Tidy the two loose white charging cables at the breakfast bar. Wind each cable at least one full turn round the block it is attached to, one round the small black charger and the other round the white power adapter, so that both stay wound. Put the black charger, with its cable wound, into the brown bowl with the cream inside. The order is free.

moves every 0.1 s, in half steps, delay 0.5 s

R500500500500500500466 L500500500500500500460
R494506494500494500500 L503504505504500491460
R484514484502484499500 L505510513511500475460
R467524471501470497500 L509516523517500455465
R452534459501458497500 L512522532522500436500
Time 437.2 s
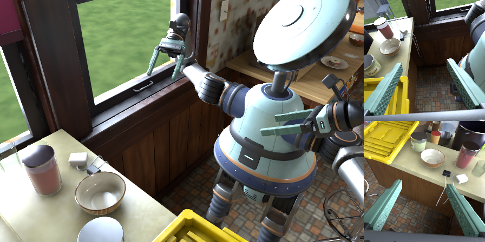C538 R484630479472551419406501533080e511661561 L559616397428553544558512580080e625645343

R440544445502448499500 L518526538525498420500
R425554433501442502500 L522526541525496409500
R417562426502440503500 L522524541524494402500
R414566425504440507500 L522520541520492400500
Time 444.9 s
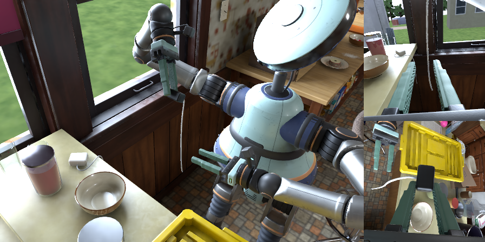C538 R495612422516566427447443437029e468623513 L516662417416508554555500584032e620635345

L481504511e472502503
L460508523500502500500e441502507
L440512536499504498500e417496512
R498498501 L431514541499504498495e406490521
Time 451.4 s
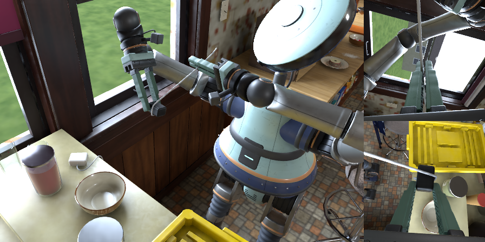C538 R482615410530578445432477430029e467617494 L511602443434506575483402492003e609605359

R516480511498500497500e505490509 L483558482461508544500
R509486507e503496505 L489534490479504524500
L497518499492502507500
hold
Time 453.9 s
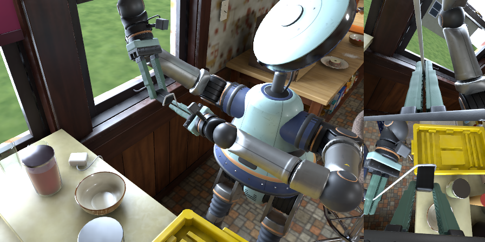C538 R488608413532579448433480429029e470612494 L494634446439514578556439555003e586626357

R496496493 L516498507511498484500
R490500487497504499500 L534486510525496467500
R485508483 L549468508536494451500
R480516482496504500500 L558450503546492440500
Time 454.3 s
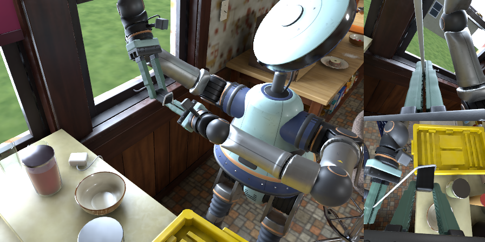C538 R488607413532579447432480429029e470612494 L492633447439514578556439555003e585625358

R476522484496504500500 L551428495555486435500
R478524487 L539410491559482435500
R490524494499500503500 L526388489563480437500
R502520503498496504500 L517376490565480441500
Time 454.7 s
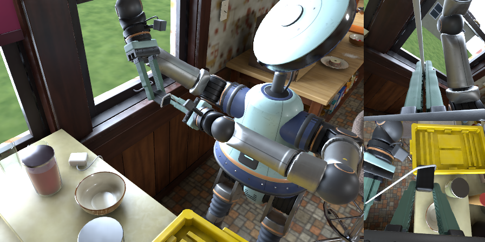C538 R486608412532579447432480430029e469612493 L497630448440514578545425548003e588623357

R515516514497494506500 L506366490570480445500
R526510520497492506500 L494368485570482449500
R530508524497490506500 L478370474573482450500
R531506526497490506500 L464380463575482453500
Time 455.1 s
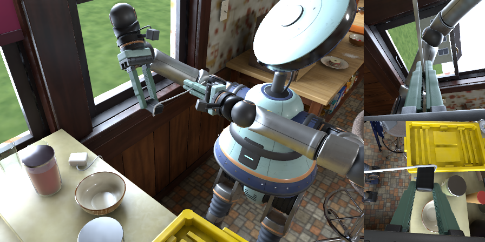C538 R482614409530578445431478431029e468616494 L508610447437509577495400508003e603607360

R532506527497490506500 L452392447580484455500
R534504526499490505500 L445410430581486459500
R535504524499490505500 L438430407582488461500
R537502523500490507500 L433448391583488463500
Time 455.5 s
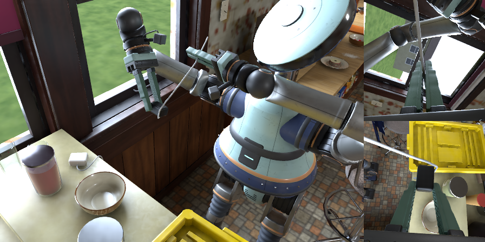C538 R485616412529578445435474429029e467618497 L508585444430499571463415462003e611596367

R534500522501490506500 L435474383577490466500e475500508
R533500520503490505500 L439492381574492468500
R527498514502492503500 L451508397564494474500
R521500511504494502500e505490501 L460516417551496479500
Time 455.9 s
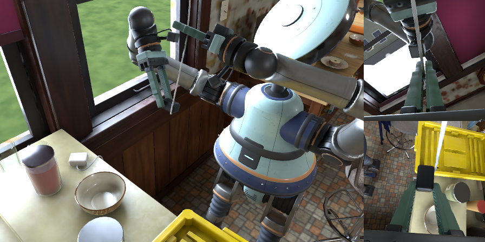C538 R494617418530578445443468424029e467620502 L495562428419484557448475418003e610588377

R513504506 L479510452528498488500
L493502483
L499498498500498500500
hold
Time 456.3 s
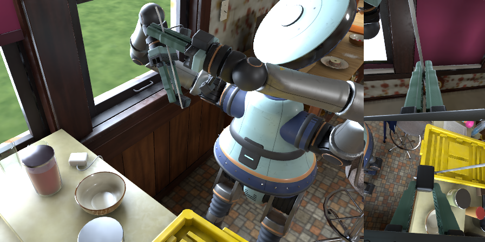C538 R500615422531577445449465422029e467619503 L483561404412478542453532418003e605590377

hold
hold
hold
R511500507504494500500 L463526469528500488500
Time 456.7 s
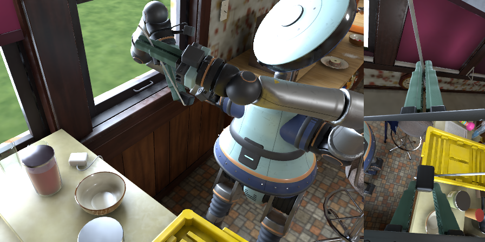C538 R502614422531578445449465421029e468618504 L480562398411477539455545423003e603591376

R521492511505492501500 L431558439557500478500
R521490508507492500500 L432582424567500472500
R520490507 L456580426562500475500
R515498505 L486534464526500489500
R502508503 L505480513487498505500
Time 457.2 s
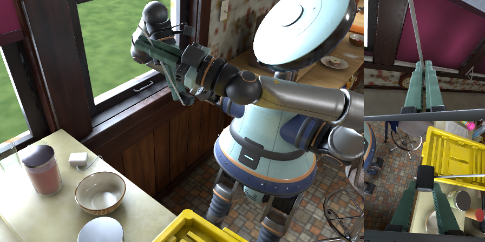C538 R503614423532578446450465421029e468618503 L477564396410477537457553427003e601592376

R489518502502500499500 L527434561448498519500e517464529
R482522497502504499500 L544416595424498529500e529452541
R476522491502506499500 L563424618414500535500e539456538
R470520485502508499500 L573444631409502538500e545464529
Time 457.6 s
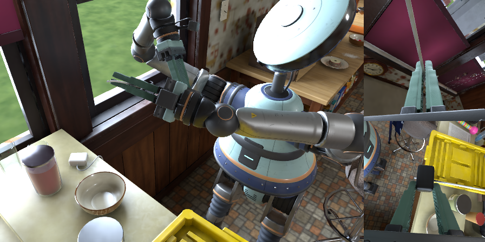C538 R505611424533578447452466419029e468616502 L468579383407479529467582454003e594599371

R465514481502508496500 L578474633410504537500e547474516
R462508479502510496500 L579498634410508537500
R462504476502512496500 L577526622413512538500
R463500473501512495500 L571550609416514538500
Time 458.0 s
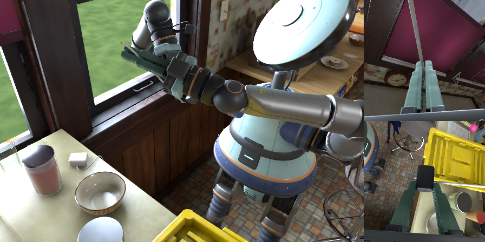C538 R503615423532578447450466420029e468617503 L475565398410477536457552427003e597593375

R465496472503510494500 L565574590419514541500
R466496474503510494500 L555592574422514541500
R468496473503510494500 L544610555423516543500
R466492474503510494500 L533626541423520546500
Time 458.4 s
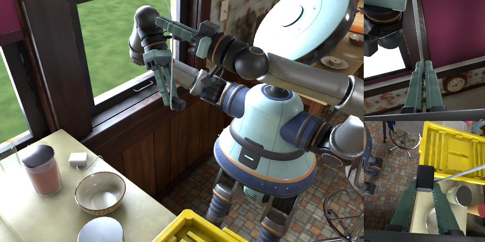C538 R495617419530578446444468423029e467619502 L491560426417482553449484415003e607588379

R470490476503510494500 L520638523426520551500
R475488482501510495500 L510640508431520552500
R489482490500506496500e508484493 L504638500431522557500
R503474501500504496500 L501632495431522564500
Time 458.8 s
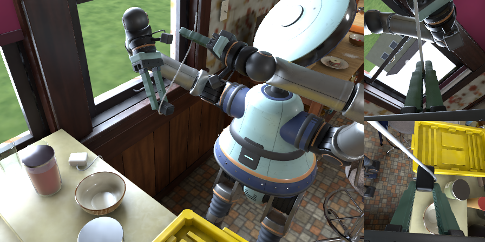C538 R487617413530578445436474428029e467618497 L505580445427496569460421453003e611592372

R518468510501500497500 L496620486431520569500
R526470517502498499500 L489604478435518571500
R527476519502498499500 L479582473442514567500
R524480516499498498500 L474560471455510557500
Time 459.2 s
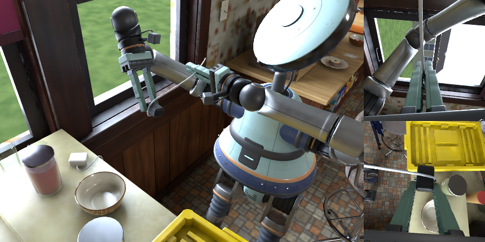C538 R482615409530578445431478431029e467617494 L508606448435507576488401499003e605602363

R512486509499498498500 L483536482471506533500
R504494502 L494514494488502512500
hold
hold
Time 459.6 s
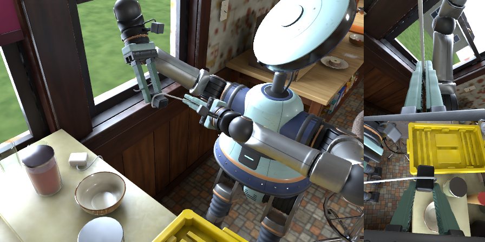C538 R486608412531578446431479431029e469613494 L505632443440514579544424547003e597623353

R505492504499498498500 L494514485487500517500
R513488511 L483526464470498536500
R524488516500496500500 L471530438455496554500
R529488522500494500500 L460526421445496568500
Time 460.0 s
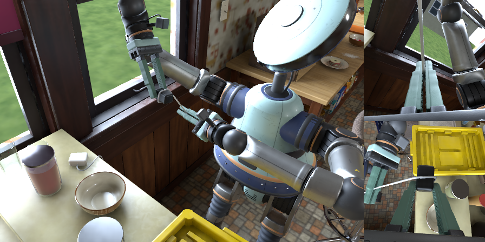C538 R488607413532578446432480430029e470612494 L503636441439515578556438555003e596628352

R529494525500492500500 L450512408436492573500e511550487
R527500521500492500500 L445496412433490572500e503536494
R522504522501492497500 L443480420430488570500e501518497
R518510519503492498500 L445468430428488566500e492506502
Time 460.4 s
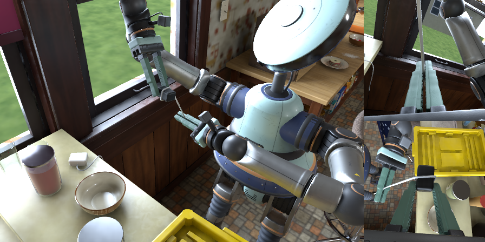C538 R491606415533578447433480428029e470612494 L499641433435515574567466566003e597633349

R516514519503492498500 L450450435425486565500
R515516517502492499500 L457436444424486564500
R512516516502492499500 L469420456422488560500
R510518513503494501500 L480408466419488560500
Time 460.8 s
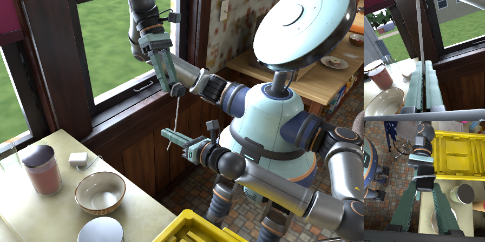C538 R497606420535578449437479425029e470612497 L489641415423511563562537569003e598642348

R506518510503496501500 L492402479418490558500
R505518509501496502500 L502400496416490554500
R500514507500496500500 L509406511414492551500
R499510505500496500500 L515418526414492546500e513430518
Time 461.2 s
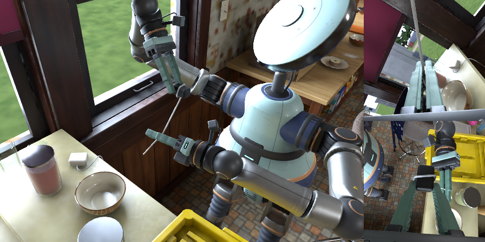C538 R500609423538579452442481421029e469615499 L480628404414506551527590535003e596639349

R495508503 L520430537413494545500e518426522
R494508501 L528436546413496545500
R490508499 L532450558413498545500
R487506498498502501500 L534462566413500542500
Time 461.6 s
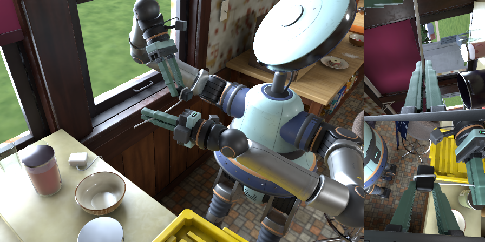C538 R501613425539580454444481420029e468616500 L480610402410500543491598482003e596632350

R484502496498504501500 L538478575413502542500
R484498496498504501500 L540490579413504545500e507468517
R484494493498504501500 L540508576414506546500e506480510
R487490494498504501500 L538524568415508545500
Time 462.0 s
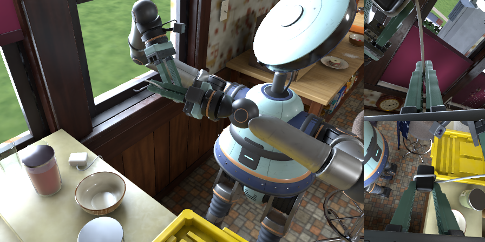C538 R499615425540580454445481419029e467618501 L485594412409496541463550422003e600615356

R491488496 L535538559415510545500
R495486499500502500500 L531548549418510542500
R497486499502504499500 L530558538423508539500
R502486499504504495500 L529564534426508537500
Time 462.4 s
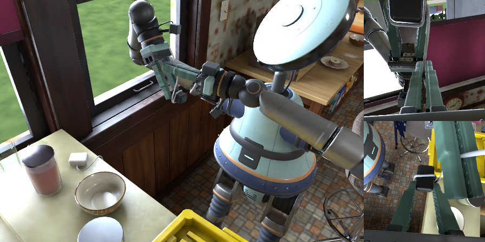C538 R496614424538579452443479421029e467618502 L494591428411495546456479412003e602608359

R502488496504504495500 L528570532433510533500
R501488495504504495500 L529574529439510527500
R499486487501506495500 L530576524452510517500
R496482477499510494500 L535584524462510506527
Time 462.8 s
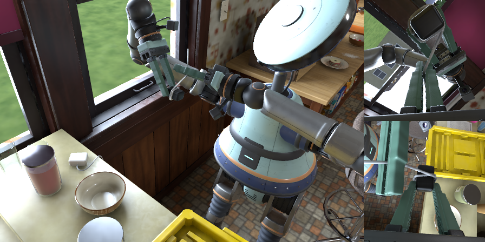C538 R495611424537579452442479421029e468617500 L500601439415498553469422446003e603607360

R492480467494512494500 L536594521478510494500
R492484467494510497500 L526588505494504485500
R479500484495504503500 L520568479501496483500
R466510497497504506500e498504513 L526558473503496482500
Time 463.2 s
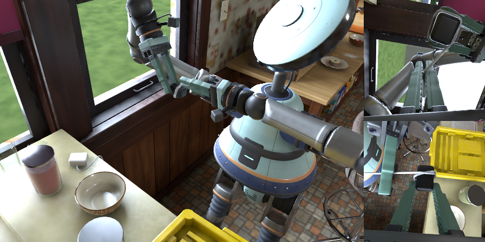C538 R497610425540581456443484419029e468615499 L503612441416503554486402484006e604607359

R460512512e498508520 L525538471504494486500
R465510519499502503500 L520524474502494492500
R478506513 L511510484
hold
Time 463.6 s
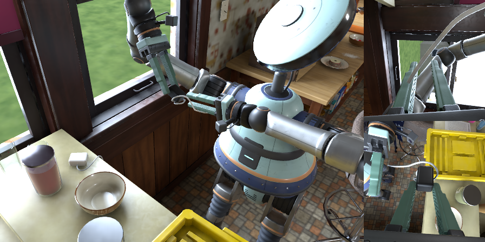C538 R495608420538579453439483423029e469614495 L509630443419515557481402498028e605609358

L500500500
hold
hold
hold
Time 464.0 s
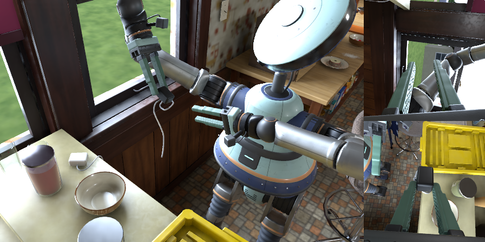C538 R487610422535580451438481424029e468615498 L514638437419520555473404496032e611611355

hold
hold
hold
hold
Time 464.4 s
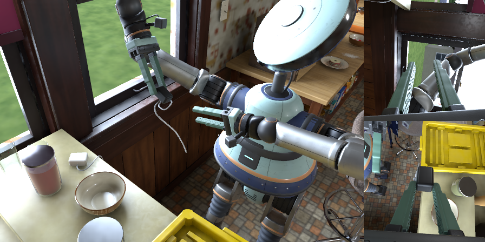C538 R487610422535580451438481424029e468616499 L514638437419520555473404496032e612611355

hold
hold
hold
hold
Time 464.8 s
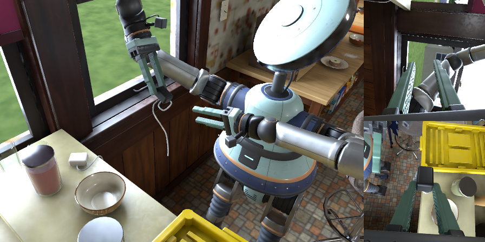C538 R487610422535580451438481424029e468616499 L514638437419520555473404496032e612611355

hold
hold
hold
hold
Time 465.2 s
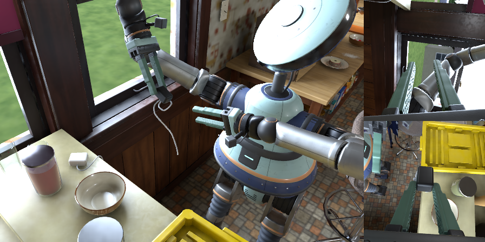C538 R487610422535580451438481424029e468616499 L514637437419520555473404496032e612611355

hold
hold
hold
hold
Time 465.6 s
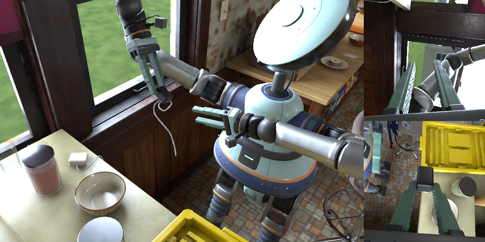C538 R487610422535580451438481424029e468616499 L514638437419520555473404496032e612611355

hold
hold
hold
hold
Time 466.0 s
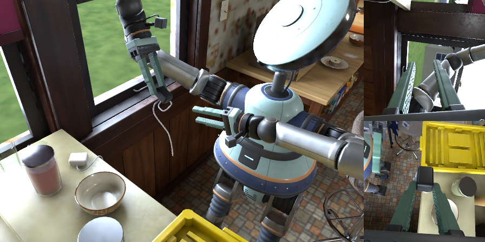C538 R487610422535580451438481424029e468616499 L514638437419520555473404496032e612611355

hold
hold
R505504504 L493488488501494502524
R509508511 L483476475502488503500
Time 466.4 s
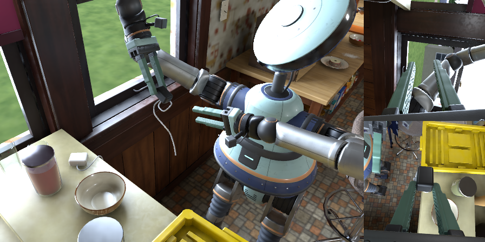C538 R487610422535580451438481424029e468616499 L514638437419520555473404496032e612611355

R513514518 L475462461502482503500
R518518522 L469452451503476505500
R519520524 L466448446504472507500
R519518524 L466448446504472507500
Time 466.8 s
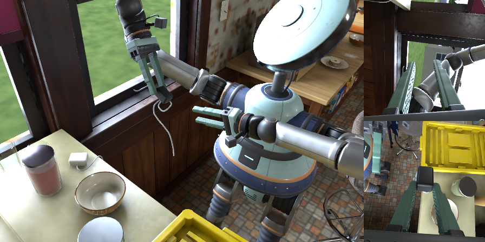C538 R487610422535580451438481424029e468616499 L514637437418520554473404496033e612611355

R516514519 L461450453503474505500
R513510513 L456452465503476505500
L458470492502486503500
R501502502 L463484512501494502500e466480525
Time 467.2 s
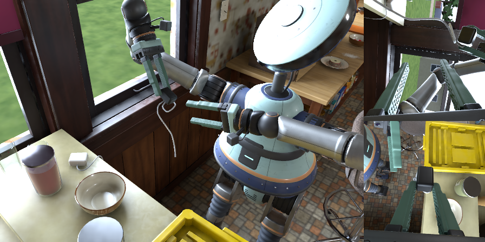C538 R491614427535580451438481424029e467619504 L508627426409515539479403489056e615606358

L476490514e477482520
L490486506e495486515
L502482499e508490509
L506482499
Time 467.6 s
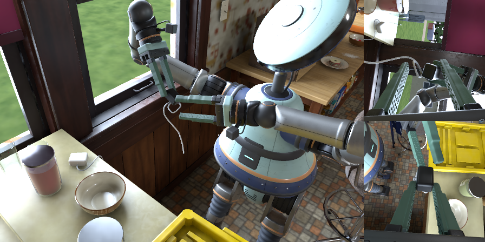C538 R494616430535580451438481424029e467621507 L499618419404512525484403484056e613600363

L508484498
L507486496
L505488497
L503490498
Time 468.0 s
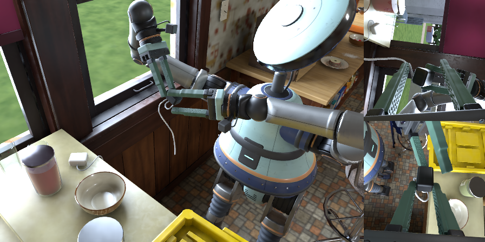C538 R494616430535580451438481424029e467621507 L496615421404511524484403483056e610597366

hold
hold
hold
hold
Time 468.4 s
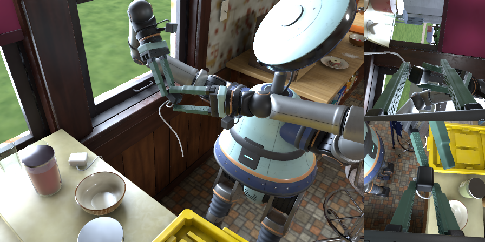C538 R494616430536579450438480424029e467621507 L497613421404512524484403483057e613595367

hold
hold
hold
hold
